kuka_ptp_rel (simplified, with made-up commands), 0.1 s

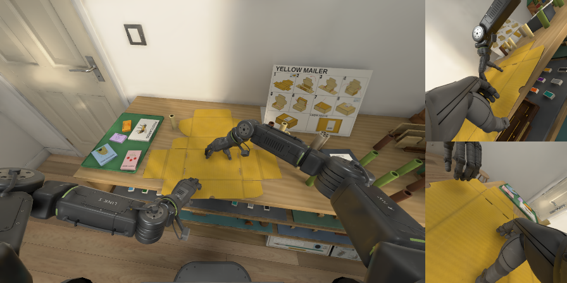R joints 57 25 -71 74 89 -56 -49, 536 -27 13, 2 3 -100, 9 99 4, 81, tips 12 -11 103, 18 89 104, 3 89 105, -11 90 102, -24 88 86. L joints 64 48 -117 137 -17 -67 93, 360 64 31, 29 -16 -95, -83 45 -33, 40, tips 13 -13 104, 18 -66 105, 3 -65 105, -10 -66 102, -23 -68 92. Torso joints 765. Base. Head 0 49. Camera 126 -1 583, 66 0 -75, 0 -100 0

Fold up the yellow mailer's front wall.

R: SET_thumb({thumb_x 0.0, thumb_y -0.2, thumb_z -1.0})
L: GRIP(40.1)
